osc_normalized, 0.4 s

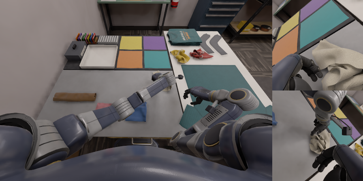R 335 -326 903, 0 0 -100, 87 50 0, 31, tips 15 24 124, 24 70 125, 6 70 125, -10 40 66, -21 39 59. L 530 -176 801, 0 0 -100, -98 -17 0, 31, tips 15 -24 124, 24 -70 125, 6 -70 125, -10 -40 66, -22 -39 60. Base. Head 0 60. Camera 99 -2 1430, 50 0 -87, 0 -100 0

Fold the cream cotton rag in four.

[0.000, 0.000, 0.000, 0.000, 0.000, 0.000, 0.35, 0.000, 0.000, 0.000, 0.000, 0.000, 0.000, 0.000, 0.000, 0.000, 0.000, 0.000, 0.000, 0.000, 0.000, 0.000, -0.005, -0.004, -0.102, 0.000, 0.000, 0.000, 0.36, 0.000, 0.000, 0.000, 0.000, 0.000, 0.000, 0.000, 0.000, 0.000, 0.000, 0.000, 0.000, 0.000, 0.000, 0.000, 0.000, 0.000, 0.000, 0.000, 0.000]
